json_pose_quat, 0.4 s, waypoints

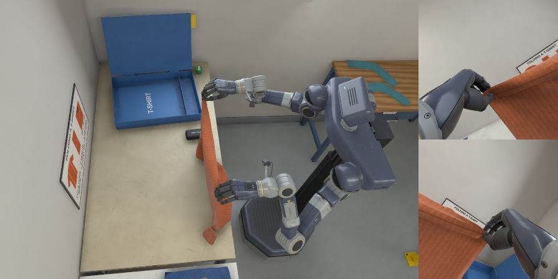R 603 -208 1340, 70 0 -72, 72 0 70, 0, tips 17 45 122, 21 62 126, 3 60 126, -12 53 122, -28 55 109. L 598 243 1341, 70 1 -72, -72 0 -70, 0, tips 16 -46 121, 20 -62 126, 4 -59 125, -12 -55 122, -28 -57 110. Base. Camera 799 702 2462, -14 -52 -84, -99 11 10
{"right": {"position": [0.603, -0.208, 1.340], "rotation": [0.264, 0.655, 0.656, 0.266], "gripper": 0.000, "thumb": [0.017, 0.045, 0.122], "index": [0.021, 0.062, 0.126], "middle": [0.003, 0.060, 0.126], "ring": [-0.012, 0.053, 0.122], "little": [-0.028, 0.055, 0.109]}, "left": {"position": [0.598, 0.243, 1.341], "rotation": [0.268, -0.656, 0.654, -0.264], "gripper": 0.000, "thumb": [0.016, -0.046, 0.121], "index": [0.020, -0.062, 0.126], "middle": [0.004, -0.059, 0.125], "ring": [-0.012, -0.055, 0.122], "little": [-0.028, -0.057, 0.110]}, "base": [0.000, 0.000, 0.000]}

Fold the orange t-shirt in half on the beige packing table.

{"right": {"position": [0.637, -0.207, 1.312], "rotation": [0.258, 0.657, 0.660, 0.259], "thumb": [0.019, 0.067, 0.110], "index": [0.020, 0.042, 0.118], "middle": [0.004, 0.051, 0.122], "little": [-0.028, 0.054, 0.109]}, "left": {"position": [0.633, 0.243, 1.312], "rotation": [0.261, -0.659, 0.657, -0.258], "thumb": [0.019, -0.065, 0.111], "index": [0.020, -0.043, 0.119], "middle": [0.004, -0.052, 0.121]}}
